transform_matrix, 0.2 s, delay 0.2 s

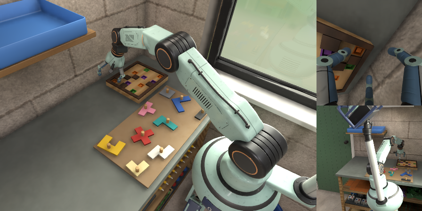R -259 -735 71, -3 -37 -93, -8 -92 37, 98, tips 0 -57 147, 50 29 147, -49 28 147. Base. Camera 430 -88 737, -64 -33 -69, -51 86 7
matrix: 0.996 -0.076 -0.035 -0.259 -0.084 -0.924 -0.373 -0.735 -0.003 0.374 -0.927 0.071; gripper: 0.098; thumb: 0.000 -0.057 0.147; index: 0.050 0.029 0.147; middle: -0.049 0.028 0.147
base: 0.000 0.000 0.000

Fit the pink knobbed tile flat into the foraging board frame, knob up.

matrix: 0.996 -0.081 -0.036 -0.258 -0.088 -0.924 -0.373 -0.732 -0.003 0.374 -0.927 0.081; gripper: 0.078; thumb: 0.000 -0.046 0.147; index: 0.040 0.023 0.147; middle: -0.039 0.022 0.147
